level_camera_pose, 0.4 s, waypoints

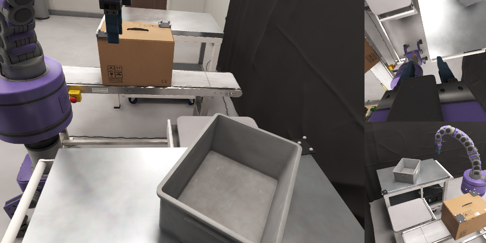R -159 241 655, -1 100 0, 8 0 -100, 59. Base. Camera 1000, 6 63 78, 99 -10 0
R460560414499600500508500400059 B500500500

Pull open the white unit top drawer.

R475578426500600500487500401036 B501500500
